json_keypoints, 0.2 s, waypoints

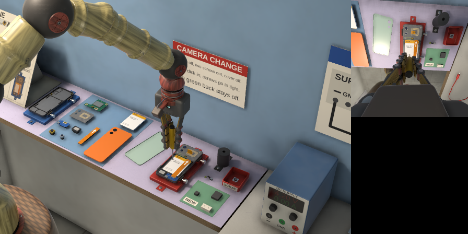R 586 -160 130, 0 0 -100, 19 -98 0, 15. Camera -438 -1000 1280, 61 49 -62, 63 -78 0
{"arm": {"points": [585.7, -160.1, 249.9, 582.8, -143.3, 129.9, 589.3, -177.7, 130.0]}}

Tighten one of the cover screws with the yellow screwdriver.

{"arm": {"points": [595.9, -155.1, 248.7, 590.9, -146.8, 128.7, 601.5, -163.7, 128.7]}}
